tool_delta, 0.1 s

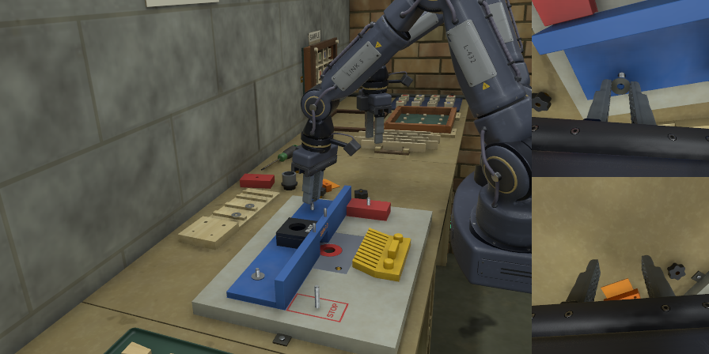R 272 370 1255, 0 100 0, 20 0 -98, 50. L 78 432 1010, -10 99 9, -66 0 -75, 21. Base. Camera 503, -2 35 94, 100 6 0

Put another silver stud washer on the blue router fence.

L500500503500500500479 B500500500
